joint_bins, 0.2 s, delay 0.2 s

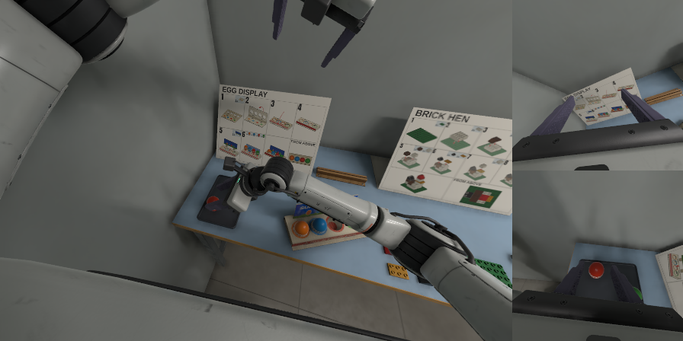R joints 50 9 -72 96 -123 57 -8, 402 191 89, 9 70 -71, 99 -13 0, 64. L joints 112 3 -80 75 -117 99 48, 602 -5 450, 71 12 -70, -18 -92 -34, 112. Torso joints 396. Base. Head 10 50. Camera 146 14 560, 63 11 -77, 18 -98 0

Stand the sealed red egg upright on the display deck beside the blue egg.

125 124 125 120 126 123 125 127 128 128 128 128 128 128 128 224 128 128 128 128 128 128
